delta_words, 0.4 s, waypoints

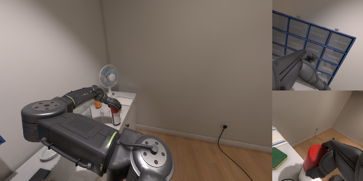R -162 409 565, 0 95 31, 100 -2 5, 59, tips 17 4 104, 18 76 105, 3 76 105, -12 69 102, -23 71 92. L -414 142 94, -28 49 82, 96 8 28, 81, tips 13 10 103, 18 -89 104, 3 -90 105, -11 -90 102, -24 -88 86. Camera 1374, 0 43 90, 100 0 0

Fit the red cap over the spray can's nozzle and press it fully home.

R right 1 up 13 tipaway 0 open 6t500496500i500503500m500504500r500504500l501502500 L away 1
